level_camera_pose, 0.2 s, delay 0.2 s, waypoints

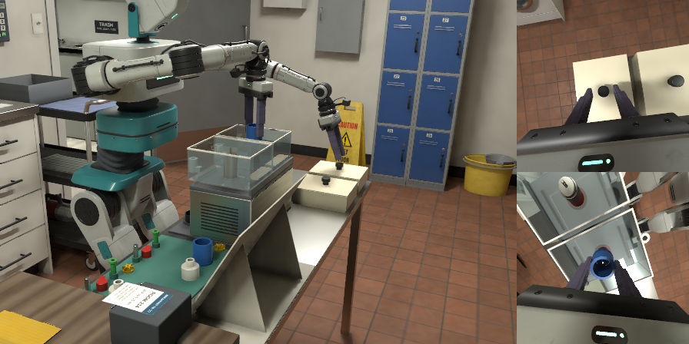R 0 407 1628, 0 100 0, -56 0 83, 52. L 338 569 1934, 32 94 -13, -39 0 -92, 50. Base. Camera 687, 1 32 95, 100 -3 0
R500602657500600500444500583052 L584642733532594487461500408050 B500500500

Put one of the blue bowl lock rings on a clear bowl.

R500603657499600500444500583040 L584642733532594486460500408050
